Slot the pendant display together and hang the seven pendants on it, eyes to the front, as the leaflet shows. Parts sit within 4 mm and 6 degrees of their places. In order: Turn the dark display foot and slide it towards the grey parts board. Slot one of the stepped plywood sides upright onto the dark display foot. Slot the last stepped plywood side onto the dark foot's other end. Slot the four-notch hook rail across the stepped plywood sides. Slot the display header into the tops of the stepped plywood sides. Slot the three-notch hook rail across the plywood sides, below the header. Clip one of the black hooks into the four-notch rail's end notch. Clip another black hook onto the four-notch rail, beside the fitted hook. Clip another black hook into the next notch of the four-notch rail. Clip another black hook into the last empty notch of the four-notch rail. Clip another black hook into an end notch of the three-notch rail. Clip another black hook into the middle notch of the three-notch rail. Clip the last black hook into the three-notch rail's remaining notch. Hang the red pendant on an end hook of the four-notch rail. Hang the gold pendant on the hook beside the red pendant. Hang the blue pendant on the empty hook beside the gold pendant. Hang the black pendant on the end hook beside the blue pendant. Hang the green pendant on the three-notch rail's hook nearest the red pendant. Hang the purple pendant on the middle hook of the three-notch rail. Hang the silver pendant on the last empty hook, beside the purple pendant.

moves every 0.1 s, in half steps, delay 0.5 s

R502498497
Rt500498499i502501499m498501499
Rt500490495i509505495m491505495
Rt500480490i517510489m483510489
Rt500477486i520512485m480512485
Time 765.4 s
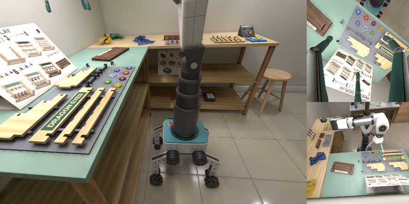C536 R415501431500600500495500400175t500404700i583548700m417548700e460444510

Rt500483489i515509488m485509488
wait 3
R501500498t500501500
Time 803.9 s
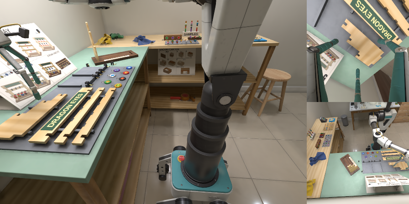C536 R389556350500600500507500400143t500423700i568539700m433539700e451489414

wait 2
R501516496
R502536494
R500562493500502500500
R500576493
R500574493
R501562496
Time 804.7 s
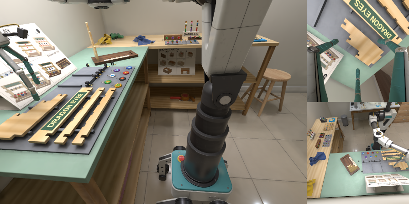C536 R388556350500600500507500400143t500423700i568539700m433539700e451489413

R502550497
R502538497
R502524497
hold
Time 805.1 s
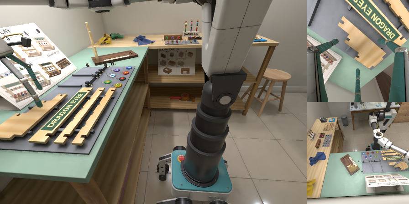C536 R388566349500600500506500400143t500423700i568539700m433539700e451495412

hold
Rt500501500i498499500m502499500
Rt500504500i496498500m504498500
Ri496498500m504498500
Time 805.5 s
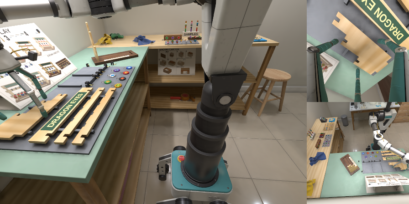C536 R388574349500600500506500400143t500423700i568539700m433539700e452498412

Rt500504500i496498500m504498500
R503498499t500504500i496498500m504498500
Ri496498500m504498500
Rt500504500i496497500m504498500
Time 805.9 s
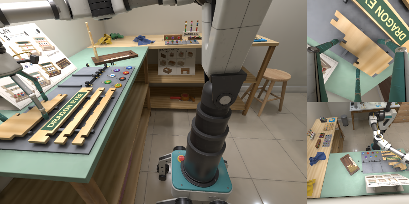C536 R388575348500600500506500400139t500424700i566538700m435538700e452499412

Rt500504500i500499500m501500500
Rt500501500i497498501m503498501
Rt500506500i489494501m511494501
Rt500511501i481490501m518490501
Rt500514500i479489500m520490500
R501496498i478489500m519493500
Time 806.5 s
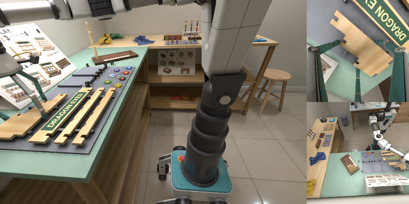C536 R388575349500600500506500400127t500430700i561535699m439535699e452499412

R502484497t500510500i477489500m518495500
R502470497i478489500m519496500
R502452497i479490500
R503442499m520496500
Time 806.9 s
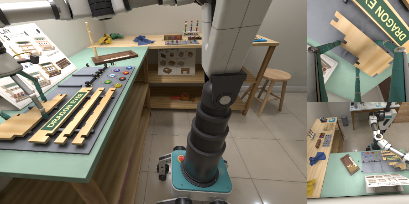C536 R388575349500600500506500400122t500434700i560534700m442531700e452499412

R503444499
R503452499
R501468498i478491501m520496500
hold
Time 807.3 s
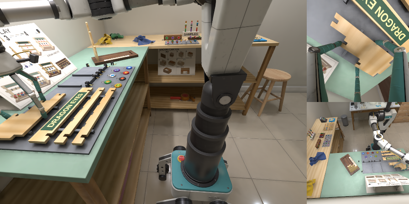C536 R388573348500600500506500400120t500436700i560534700m443531700e451497412

hold
hold
Rt501507501i477492501m520496500
hold
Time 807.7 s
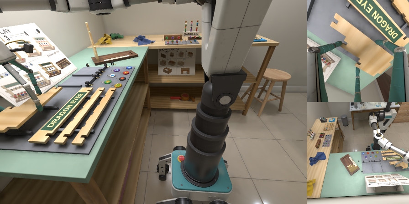C536 R388565349500600500506500400120t500436700i561534700m443532700e451493412

R504496501t501506501m520496500
R507494512499494502500t501506500i477492500m520496500
R510488531495486504500t501506500
R517482557491474506500t501505500
R523476583489462509500t501505500i476493500m520496500
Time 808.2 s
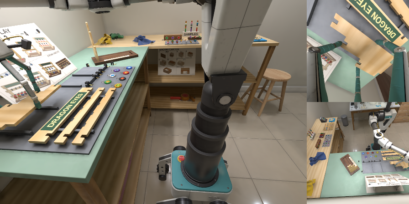C536 R388564349500600500506500400120t500437700i561535700m444533700e451493412

R532468613485450514500t501505500
R538460640482438519500t501505500
R547456662480430525500t501504501
R553452674480426530500t501504501
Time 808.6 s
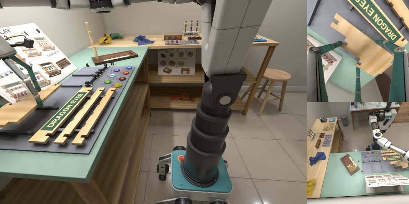C536 R389563352498600498512498401120t500437700i562535700m444533700e452493418

R559452683482426536500t501504500
R561452684485426540500t501504500
R564452684490428544500t501504500i476494501
R565454682495428547500t501504500m520496500
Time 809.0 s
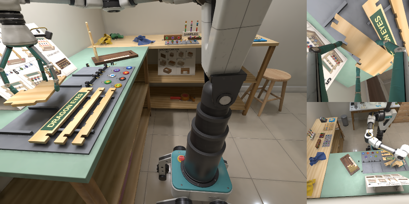C536 R393558371491599488541493409120t500437700i561535700m444533700e460494446

R566454683499430550500t501504500
R568456682503434553500t501504500e697492605
R569456683507436553500t501504500
R570458681512440554500t501504500
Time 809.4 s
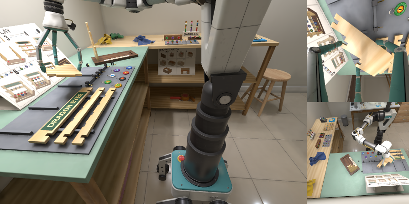C536 R401551399479594472574497433120t500437700i561535700m444533700e483497476

R570460681518442556500t501504500i475494500
R570464681519446557500t501503500
R570470681525450556500t501503500
R568478682528456555500t501503500
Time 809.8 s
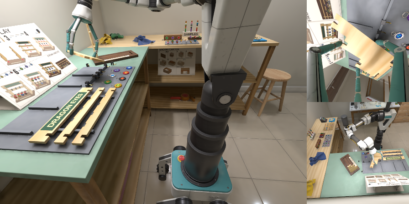C536 R410544427466586462591520463120t500437700i561536700m444534700e513496495

R564490684530460552500t501503500
R558504685531466550500t501503500e601466494
R552522683532470546500t501503500e573478492
R545534679531476543500t501503500i476494500
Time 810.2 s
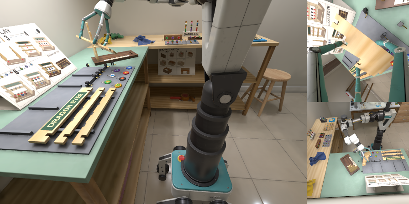C536 R419538455453577457587549493120t500437700i561536700m443534700e541491501

R541540661528480536500t501503500
R534540639525486531500t501503501
R526532605520490524500t501503501
R520522574515494517500t501503500
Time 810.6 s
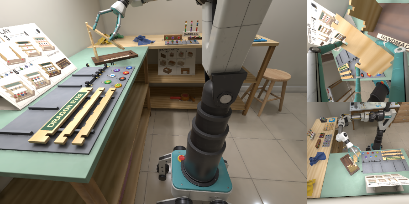C536 R428538484442569458570569518120t500437700i561536700m443534700e559484501

R512510542t501503500
Rt501503500
R504498505503500502500t501502500
Rt501502500
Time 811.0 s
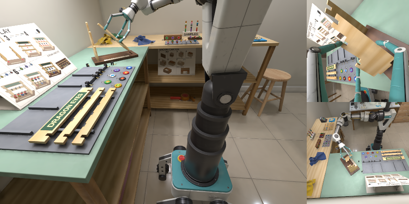C536 R432544508434564460554577533120t500437700i560537700m443534700e563484500

Rt501503500
Rt501503500
Rt501503500
Rt501502500
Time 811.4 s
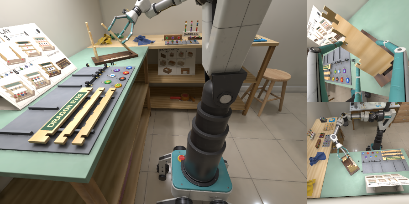C536 R433546513431562462550578537120t500438700i560537700m443534700e563484500

Rt501502500
Rt501503500
Rt501503500
Rt501503500
Rt501502500
Rt501502500
R502498497t501503500
R513506499502500501500t501503500
R522516500t501503500
R523520501t501502500
R516520501502500501500t501502500
R507516497t501503500
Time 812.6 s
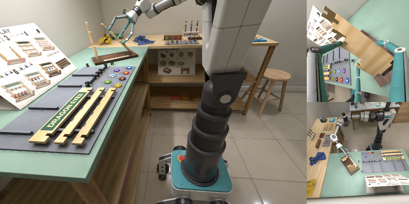C536 R433546513431562462550578537120t500437700i560537700m443534700e563484500

R502508497499500504500t501503501
R507500500495500511500t501503501
R515494506490500518500t501503500
R525490510487500523500t501503500
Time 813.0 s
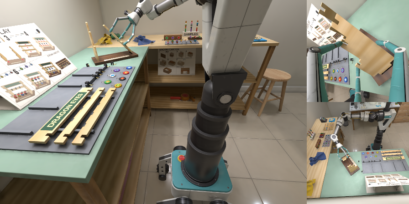C536 R436549514431562463550578538120t500437700i560537700m443534700e565483500

R530488513486500527500t501502500
R533486515484500530500t501502500m521495500
R535488516483500532500t501503500
R535490516483500532500t501503500
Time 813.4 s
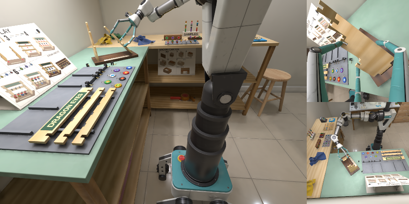C536 R437550514429558461546581536120t500438700i560537700m443534700e566484499

R535492516484500530500t501502500
R536496515484500530500t501502500
R536498515485500529500t501502500
R531500514488500525500t501503500
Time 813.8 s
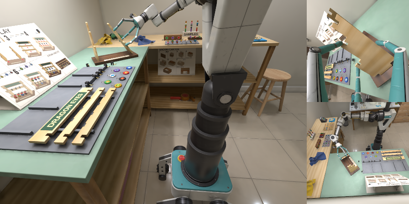C536 R441548516421544457534590529120t500438700i560537699m442534700e570485499

R525500510491502520500t501503500
R515500506494500513500t501503500
Rt501503500
R506498499498500503500t501503500
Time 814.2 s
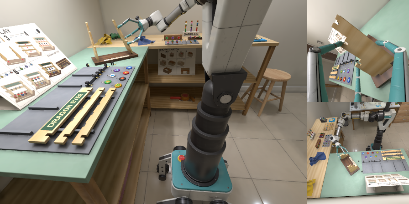C536 R445546519416527453519596521120t500437700i560536699m442534700e571487499

Rt501503500
Rt501503500
Rt501503500
Rt501503500
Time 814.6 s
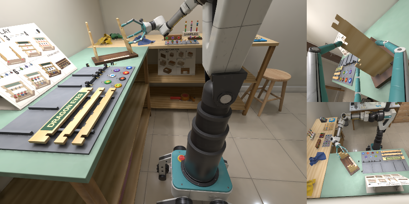C536 R448546521414517453510598517120t500437700i560536699m442533700e570488499

R509500501497500505500t501503500
R517504504495500511500t501503500
R522508507492500516500t501503501
R525510510489500519500t501504501
R525510510490500518500t501504500
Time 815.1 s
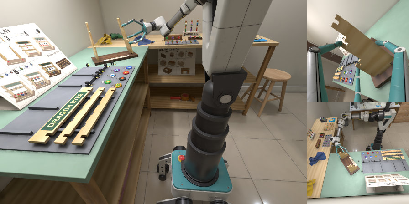C536 R448546521413516453509598516120t500437700i560536699m442533700e570488499

R520510509493500514500t501504500
R515506506t501504500
R509500501498500506500t501503500
Rt501503500
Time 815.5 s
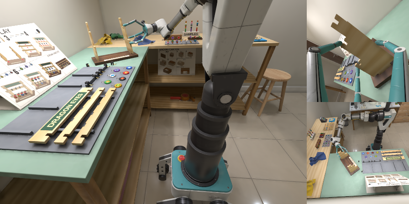C536 R451546522413508452503599512120t500436700i560535699m442533700e568489499

Rt501503500
Rt501503500
Rt501503500
Rt501503500
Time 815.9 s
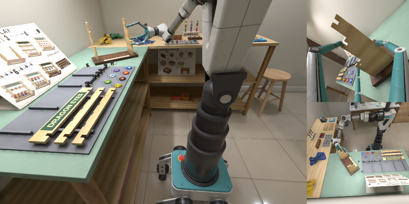C536 R453548524412501452496600509120t500437700i559536699m442533700e564491500

Rt501503500
Rt501503500
Rt501503500
Rt501503500
Rt501503501
Rt501503501
Rt501503500
Rt501503500
Rt501503500
Rt501501501i488497501m511498501
Rt500500501i500500501m500500501
Rt500499500i501501500m499500500
Rt500498500i501501500m499501500
Rt500497500i501501500m499501500
Rt500497500i502501500m498502500
Rt500490500i507503500m493504500
Rt500489499
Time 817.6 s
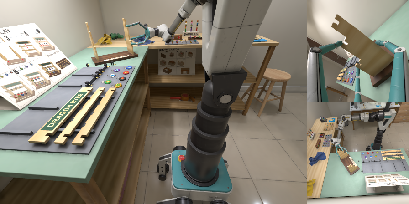C536 R453548524412501452496599509123t500436701i561537700m440534700e564491500

Ri503500500
Rt500497499
R512496501
R528496509
R541496518
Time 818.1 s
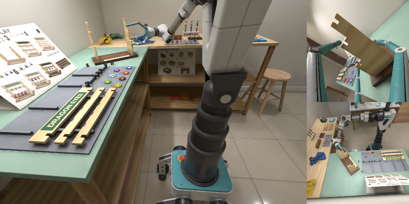C536 R453548524412501452496599509137t500428701i567540700m435537700e564491500

R549496521m500501499
R539494517e485498504
R525494510
hold
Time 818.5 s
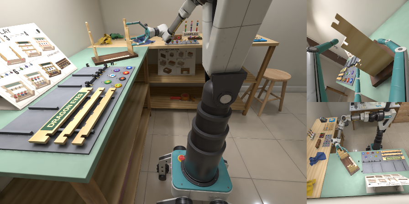C536 R454548524412501452496599509143t500422699i568539700m433538700e564491500

hold
hold
hold
R511498488497498493500t500503500i498499500m503498500
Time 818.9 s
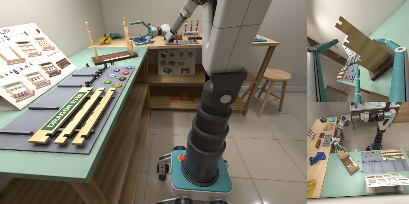C536 R460548527412501452496599509143t500422699i568539700m433539699e565490500

R521500480495492487500t500509500i493496500m508495500
R534502465490486476500t500512500i490494500m511493500
R544504450486478464500t500512500i490494500m511493500
R553508430482472452500t500512500i490494500m511493500
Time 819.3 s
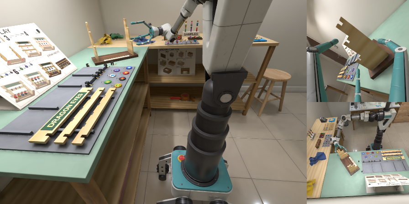C536 R461547528412501452496599509143t500422699i568539700m433539699e565490500

R556508407480466440500t500512500i490494500m511494500
R548510380478460432500t500512500i490494500m511494500
R532508357479456428500t500512500i490494500m511494500
R509506334482454427500t500512500i490494500m511494500
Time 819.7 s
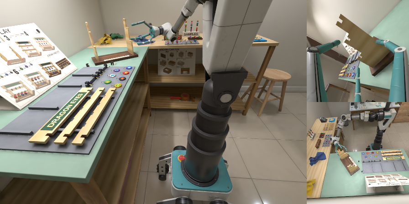C536 R464548524415506448503600506121t500434699i559534700m443533699e568488499

R489502318487454426500t500512500i490494500m510494500
R469496307494458431500t500505500i489494500m504498500
R457492304502464433500t500505500i495498500m504498500
R448488303508470438500i495498500
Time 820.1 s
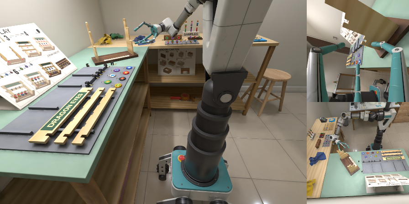C536 R473551509430523432533594498090t500450699i546527700m457525699e573483498

R442486301514476440500t500504499i496497499m505497499
R439486301521482444500t500501500i498499500m501499500
R440488300527488446500
R443488299532494449500
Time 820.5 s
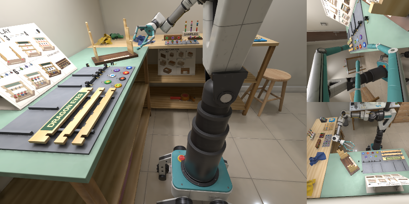C536 R473553480461539417566575504064t500462699i533519700m467519699e569480499

R444490298537500453500
R448492295542506456500
R452494293546512461500e318570475
R458494292552516466500e291554455
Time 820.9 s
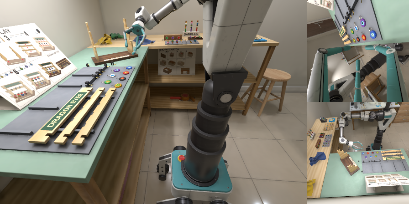C536 R465553450488554417585549519056t500465699i530518699m470517699e558485501

R462494290556520471500e267532426
R467496289563524475500e250508395
R472498289564528481500e246484358
R479500297567532487500e255460323
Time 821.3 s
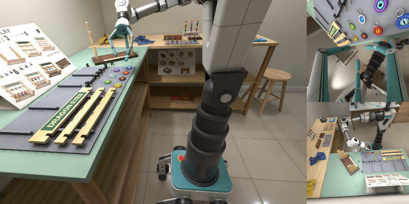C536 R458553419505570429594521527057t500465699i530518700m470517699e534497500

R483500305568532493500
R490502323563530500500
R494502349555528504500
R500502384543522505500
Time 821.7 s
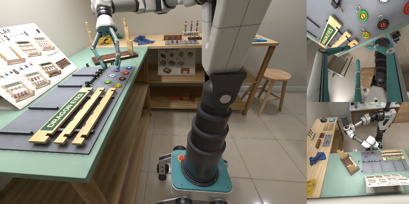C536 R453554388513587452598497521057t500465699i530518700m470517699e496500486

R500500418530516506500
R502500451517510504500
hold
hold
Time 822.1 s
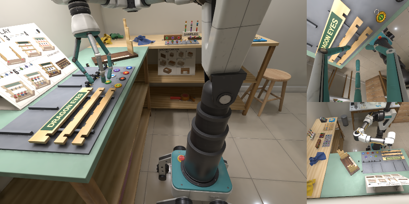C536 R449555361512598483599488503057t500465699i530518700m470517699e464492453

hold
hold
hold
hold
